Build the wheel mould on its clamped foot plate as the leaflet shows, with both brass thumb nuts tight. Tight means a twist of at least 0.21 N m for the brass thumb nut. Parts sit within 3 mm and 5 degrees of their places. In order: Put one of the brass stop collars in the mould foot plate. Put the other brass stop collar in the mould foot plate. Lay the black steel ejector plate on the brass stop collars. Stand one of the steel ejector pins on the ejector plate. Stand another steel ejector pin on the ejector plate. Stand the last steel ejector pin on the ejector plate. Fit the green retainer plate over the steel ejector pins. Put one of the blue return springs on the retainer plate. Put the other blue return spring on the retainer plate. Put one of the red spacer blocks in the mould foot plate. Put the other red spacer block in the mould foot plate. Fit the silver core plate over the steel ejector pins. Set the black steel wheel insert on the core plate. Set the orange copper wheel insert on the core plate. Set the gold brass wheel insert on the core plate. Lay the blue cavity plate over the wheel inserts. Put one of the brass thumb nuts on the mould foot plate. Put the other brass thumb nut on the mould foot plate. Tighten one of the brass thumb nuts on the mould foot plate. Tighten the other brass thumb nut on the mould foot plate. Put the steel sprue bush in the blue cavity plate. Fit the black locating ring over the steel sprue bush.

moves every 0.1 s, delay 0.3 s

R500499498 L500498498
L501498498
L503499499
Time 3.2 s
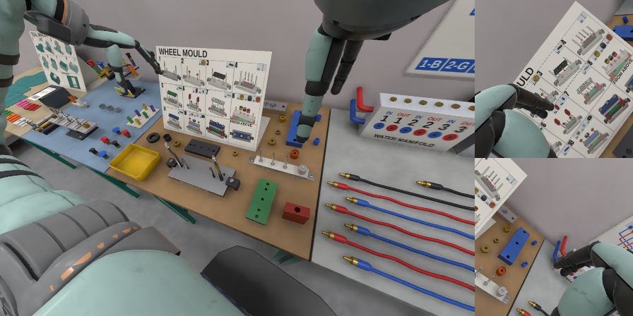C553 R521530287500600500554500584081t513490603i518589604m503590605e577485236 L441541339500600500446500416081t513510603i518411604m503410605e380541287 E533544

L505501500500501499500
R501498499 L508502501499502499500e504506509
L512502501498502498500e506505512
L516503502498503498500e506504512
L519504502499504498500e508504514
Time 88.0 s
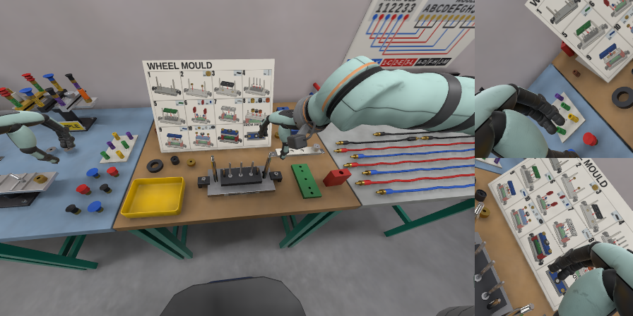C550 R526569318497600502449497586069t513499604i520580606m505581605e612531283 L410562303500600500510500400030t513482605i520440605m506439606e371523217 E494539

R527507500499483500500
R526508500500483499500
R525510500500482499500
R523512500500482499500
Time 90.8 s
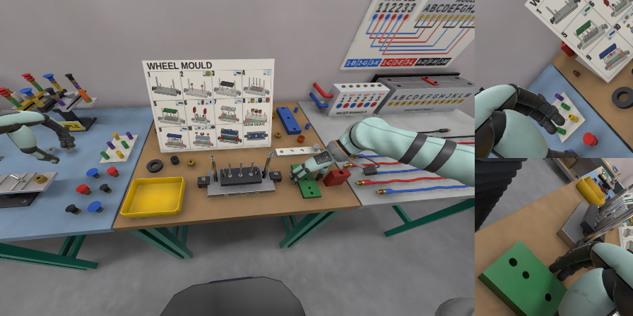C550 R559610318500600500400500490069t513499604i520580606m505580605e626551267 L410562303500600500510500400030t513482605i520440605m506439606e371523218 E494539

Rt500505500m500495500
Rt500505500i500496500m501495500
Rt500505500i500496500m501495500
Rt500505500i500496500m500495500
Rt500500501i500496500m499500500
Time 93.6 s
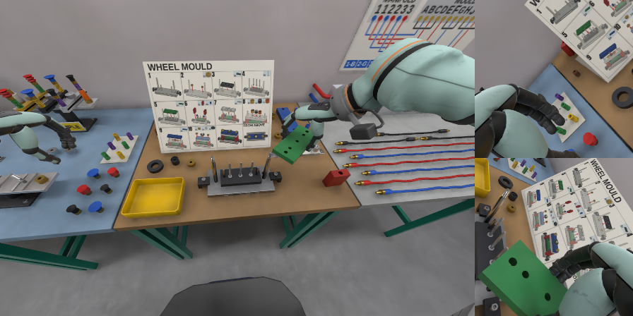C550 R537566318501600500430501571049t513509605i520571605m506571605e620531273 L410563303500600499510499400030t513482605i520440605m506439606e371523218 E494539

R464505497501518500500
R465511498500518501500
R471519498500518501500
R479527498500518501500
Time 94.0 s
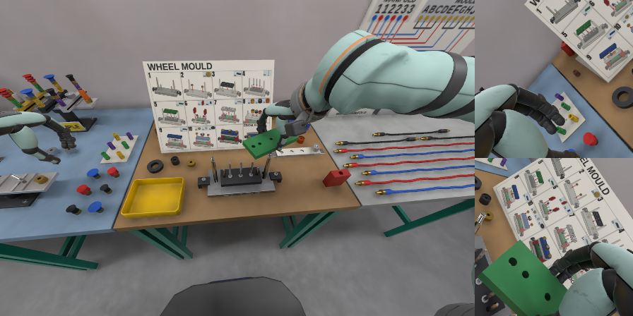C550 R520564317501600500453501588049t513509605i520571605m506571605e605527288 L410563303500600499510499400030t513482605i520440605m506439606e371523218 E494539

R488528498500516501500
R496525498500512500500
R500515498500507500500
R501505498
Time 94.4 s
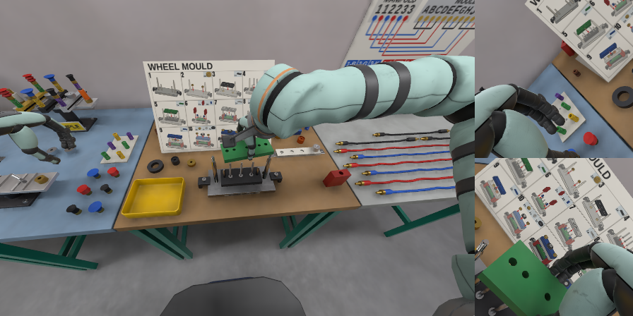C550 R507573317501600500478500598049t513509605i520571605m506571605e587525298 L410563303500600499510499400030t513482605i520440605m506439606e371523218 E494539

hold
R501498499
hold
R501501500
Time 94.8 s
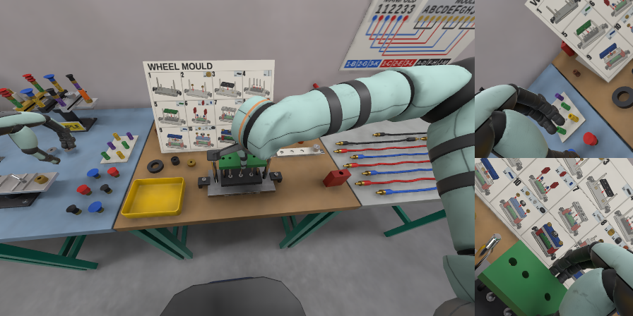C550 R506581317501600500490500600049t513509605i520571605m506571605e582526301 L410563303500600500510500400030t513482605i520440605m506439606e371523217 E494539

R501505500500500501500
R501507499
R501507499
R501508499
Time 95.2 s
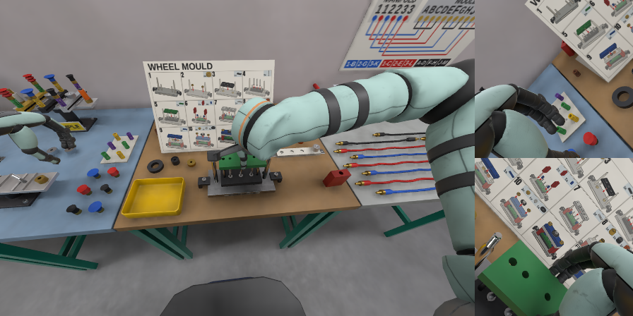C550 R506582317501600500490500600049t513509605i520571605m506571605e582527301 L410563303500600500510500400030t513482605i520440605m506439606e371523218 E494539

R501510499
R501512499
R502514499
R501515499
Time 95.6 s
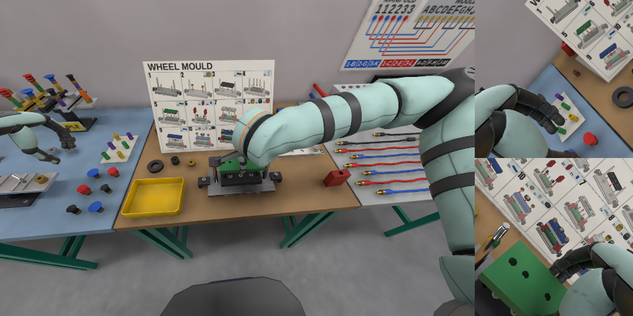C550 R505587317500600500490500600049t513509605i520571605m506571605e582530302 L410563303500600500510500400030t513482605i520440605m506439606e371523218 E494539

R501514499
R501513499
R501511499
R501509499
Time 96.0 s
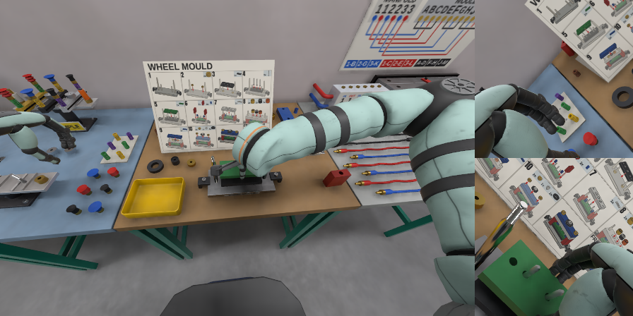C550 R505594317500600500490500599049t513509605i520571605m506571605e581534303 L410563303500600500510500400030t513482605i520440605m506439606e371523218 E494539

R501507499
R501504499
hold
Ri499478497m498477494
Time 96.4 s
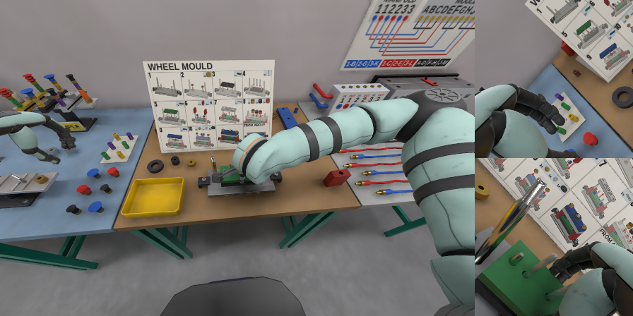C550 R505599317500600500490500599049t513509605i520571605m506571605e581539303 L410563303500600500510499400030t513482605i520440605m506439606e371523218 E494539

R501499499
Rt503540488i499480497m499479495
Rt501519497i499491499m500490498
Rt500499500i499500500m501500500
Rt500499500i500501500m501501500
Rt500499500i500502500m501502500
Rt500499500i500502500m500502500
Rt500497499i500504500m500504500
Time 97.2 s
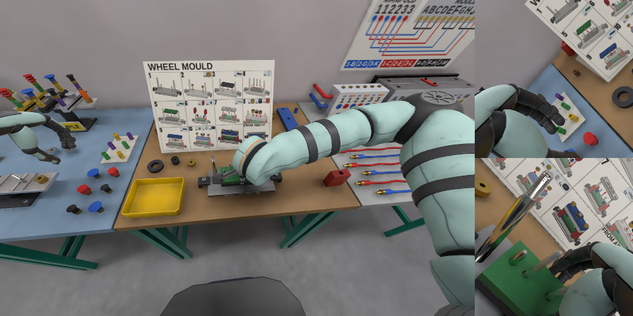C550 R505600317500600500490500599051t513508605i520572605m505572605e581540304 L410563303500600500510500400030t513482605i520440605m506439606e371523218 E494539

R501499499t500489499i500509500m500509500
Rt500493500i500507500m500507500
Rt500496500i500503500m500503500
R501498499t500501500i500498500m500498500
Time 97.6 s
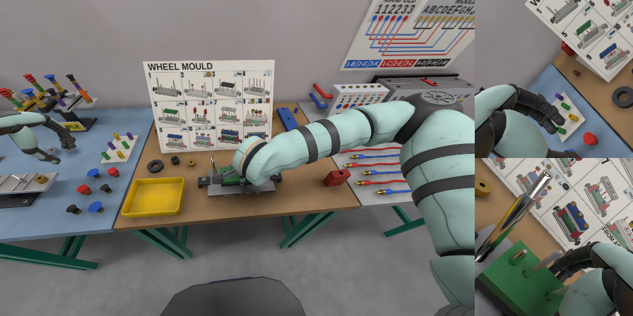C550 R506600317500600500490500600061t513503604i520577606m505577605e581540304 L410563303500600500510500400030t513482605i520440605m506439606e371523218 E494539

R501487499t500502500i500496500m500497500
R502472500500499500500t500503500i500500499m500499500
R505462502t500508500i500496500m500495500
R509456506500499500500t500513500i500491500m500489500
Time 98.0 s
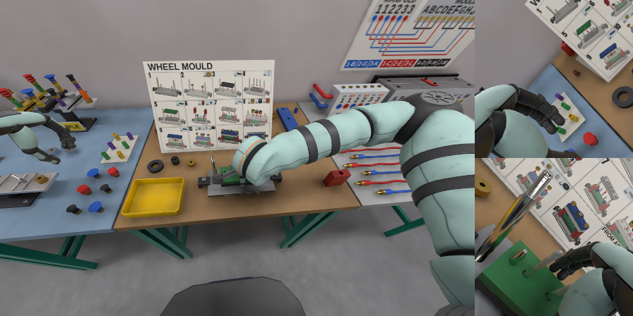C550 R506599317500600500490500600068t513499604i520580606m505580605e581540304 L410563303500600499510499400030t513482605i520440605m506439606e371523218 E494539

R514458511500498500500t500513500i500487500m500488500
R519465516500498500500t500512500i500488500m500488500
R525472522500498500500t500504500i500493500m500495500
R531479527t500503500i500495500m500495500
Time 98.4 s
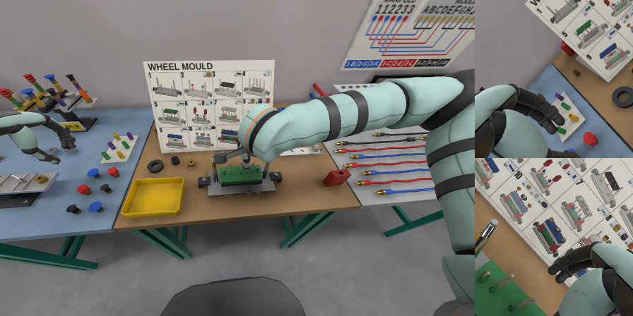C550 R508583320500600500488500599052t513508604i520573605m505572605e585530301 L410563303500600500510500400030t513482605i520440605m506439606e371523218 E494539

R535486531500498500500t500499500i500499500m500499500
R537492532t501511498i499494499m500493498
R538497533501498500500t500501500i500498500m500498500
R538501534501498500500t501511498i499494499m500494499
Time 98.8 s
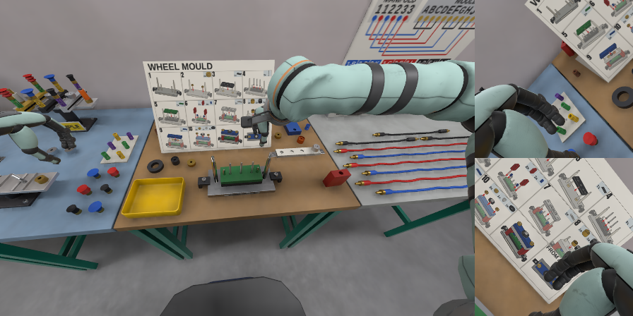C550 R520572330500600499485500599035t513516604i520563605m505564605e596527295 L410563303500600500510500400030t513482605i520440605m506439606e371523218 E494539

R538503534t499497501i500501501m500501501
R538503534501498500500
R538504533
R537504533501498500500
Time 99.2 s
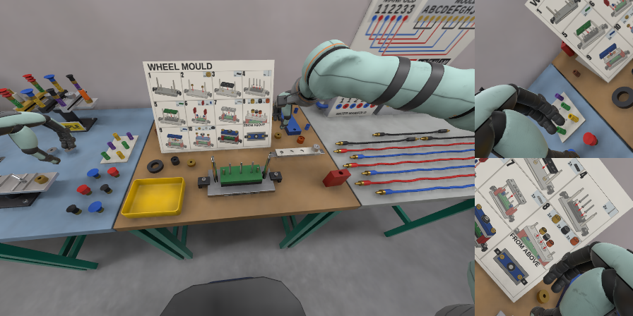C550 R536572346500600499482501598024t513522603i519559605m505559605e606531289 L410563303500600500510500400030t513482605i520440605m506439606e371523218 E494539

R537504533501498500500t500499500
R537505533501498500500
R537508533
R536511533501498499500
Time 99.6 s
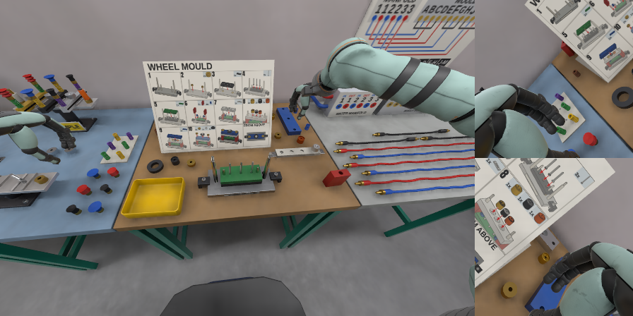C550 R553574361500600499479501598030t512518604i520561606m505561605e610535286 L410562303500600500510500400030t513482605i520440605m506439606e371523218 E494539

R534515531501498499500
R532521529501498500500
R526525524
R519529518501499500500
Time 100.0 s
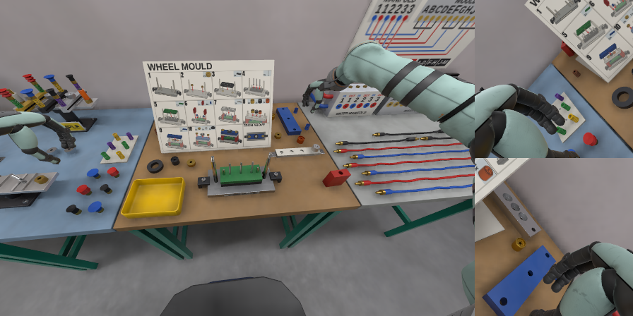C550 R571580378500600499476501597031t512518604i520561606m505561605e608542289 L410562303500600500510500400030t513482605i520440605m506439606e371523217 E494539

R512530511
R505528504501499499500
R501518501
hold
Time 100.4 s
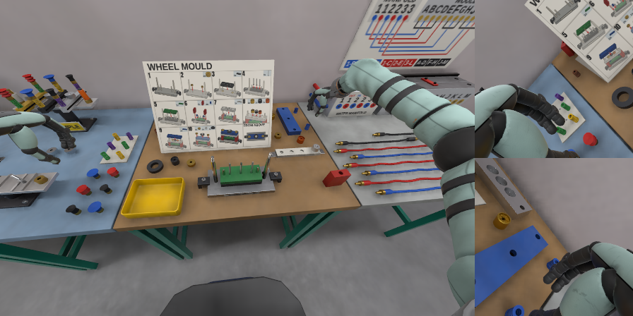C550 R580591386499600499474500597031t512518604i520561606m505561605e604548292 L410562303500600500510500400030t513482605i520440605m506439606e371523217 E494539

R499499498500500500500
hold
hold
hold
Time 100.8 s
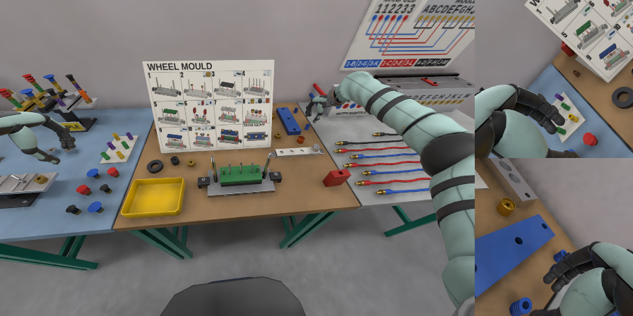C550 R581598387500600500473500596031t512518604i520561606m505561605e603553293 L410562303500600500510500400030t513482605i520440605m506439606e371523217 E494539

R499498499
hold
R499498499
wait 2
R501511498
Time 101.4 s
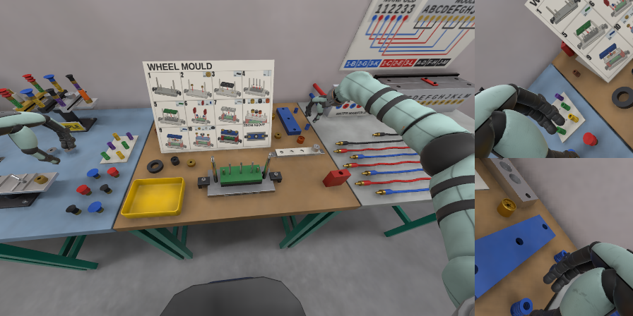C550 R581598387500600500473500596031t512518604i520561606m505561605e603552293 L410562303500600500510499400030t513482605i520440605m506439606e371523217 E494539

R501522497
R501522498
R500517498
R500509498
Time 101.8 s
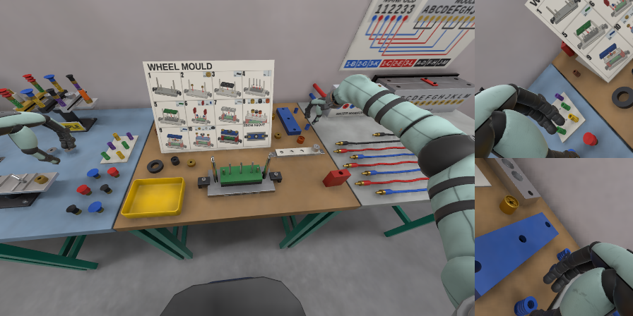C550 R581603387500600500473500596031t512518604i520561606m505561605e602555293 L410563303500600500510500400030t513482605i520440605m506439606e371523217 E494539

hold
hold
Rt500503500i500495499m500497500
Rt500505500i500493499m500495500
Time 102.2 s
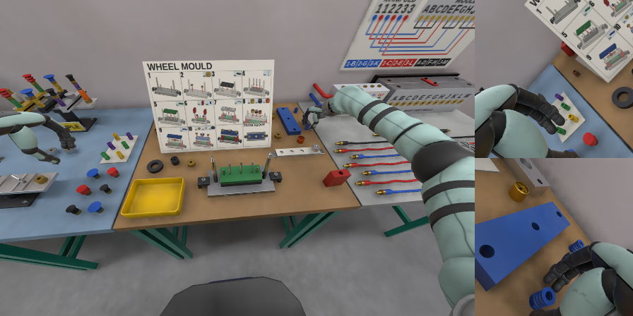C550 R581608387500600500473500596031t512518604i520561606m505561605e602558293 L410562303500600500510500400030t513482605i520440605m506439606e371523217 E494539

Rm500495500
Rt500504500i500496500m500495500
Rt500504500i500496500m500495500
Rt500504500m500495500
Rt500504500i500496500m500495500
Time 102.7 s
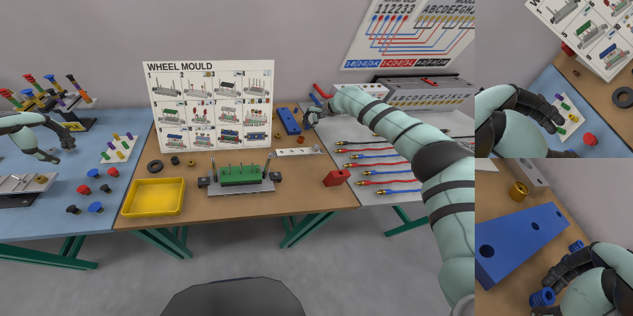C550 R581608387500600500473500596020t513522604i520554605m505556605e602558293 L410562303500600500510500400030t513482605i520440605m506439606e371523217 E494539

Rt500504500i500496500m500495500
Rt500499500i500501500m500495500
Rt500504499i500499500m500499499
Rt501509497i500498499m500498498
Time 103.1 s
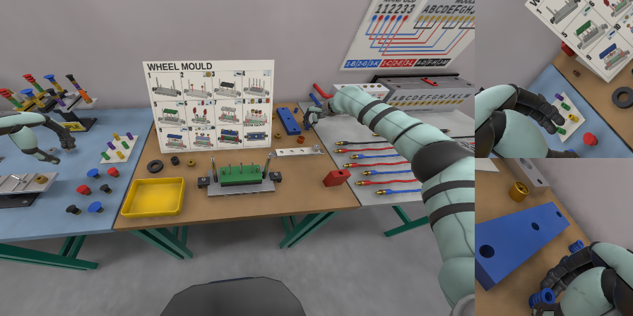C550 R581608387500600500473500596013t513525605i520551605m505550606e602557293 L410562303500600500510500400030t513482605i520440605m506439606e371523217 E494539

Rt501508498m500499498
R499497498t500505499i500498499
R496486495
R491474491
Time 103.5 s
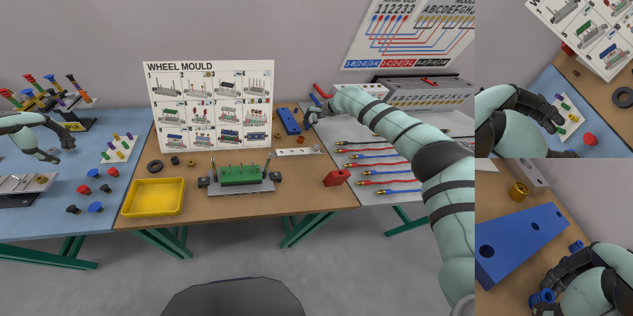C550 R581608387500600500473500596012t513526604i520551605m506550605e602557293 L410562303500600500510500400030t513482605i520440605m506439606e371523217 E494539

R479469483t500506498i499497499m500497499
R470471474t500507498m500496499
R464474469t500508498
R461478467i499496499e507482494
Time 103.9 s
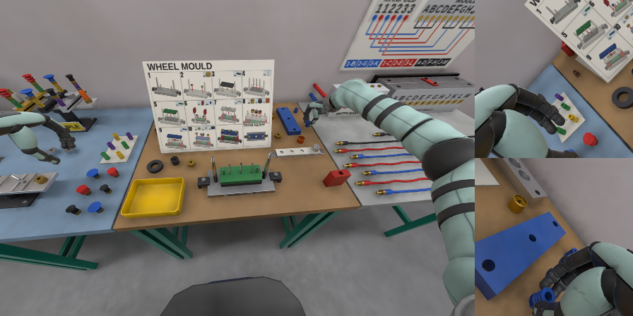C550 R578601384500600500473500596012t513526604i520551605m506550605e604555291 L410562303500600499510499400030t513482605i520440605m506439606e371523217 E494539

R460482467
R459483466m499496498
R459484466
R459484466
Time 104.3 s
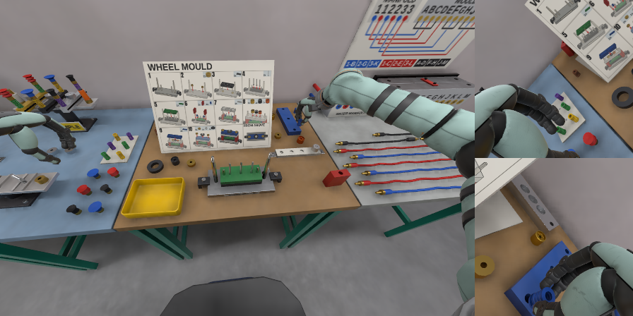C550 R559590370500600501473499596011t513527604i520551605m506550605e610545287 L410563303500600500510500400030t513482605i520440605m506439606e371523218 E494539

R459485465
R458486465
R458485466
R459485466
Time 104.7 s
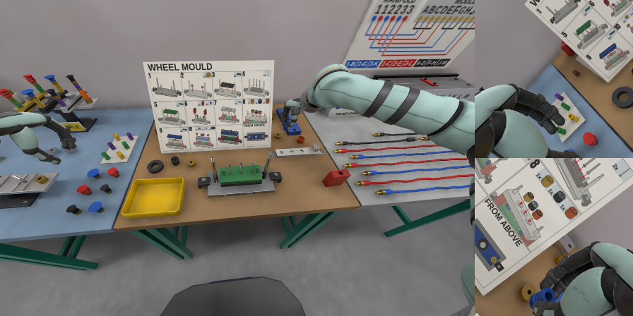C550 R541584355500600501474499596011t513527604i520551605m505550605e609541288 L410563303500600499510499400030t513482605i520440605m506439606e371523218 E494539

R459485466
R459486466
R459488465
R459490465
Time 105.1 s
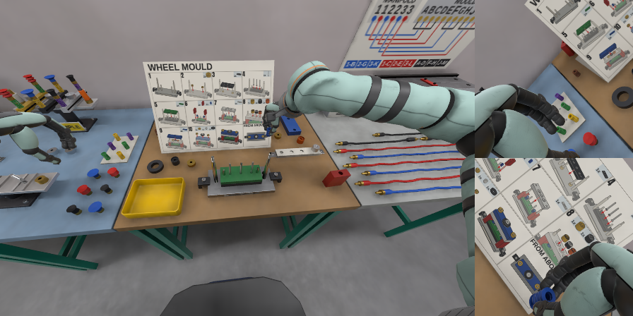C550 R525579342500600501473499596011t513527604i520551605m505550605e603537292 L410563303500600499510499400030t513482605i520440605m506439606e371523218 E494539

R460495466
R462503468
R468512472
R476520478
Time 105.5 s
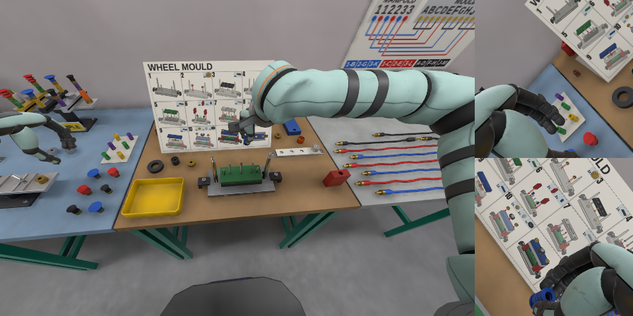C550 R507574327500600501473499596011t513527604i520551605m505550605e590531299 L410563303500600499510499400030t513482605i520440605m506439606e371523218 E494539

R486525487
R495526494
R500516497
R501504498
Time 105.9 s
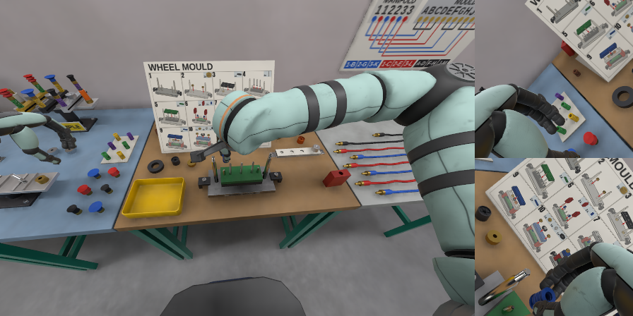C550 R494581317500600500473500596011t513527604i520551605m505550605e576529304 L410563303500600500510499400030t513482605i520440605m506439606e372523218 E494539

hold
hold
hold
hold
